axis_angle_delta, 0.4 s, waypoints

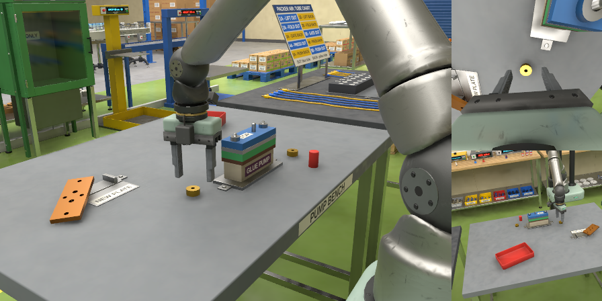R 536 -164 48, 0 -1 -100, -97 -23 1, 62. Base. Camera 6 487 383, 54 -78 -32, -83 -56 -1

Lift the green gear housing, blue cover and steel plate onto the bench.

position: -1.1 -5.6 7.0; rotation: 0.05 -0.01 -1.00 6.2; gripper: 7.2
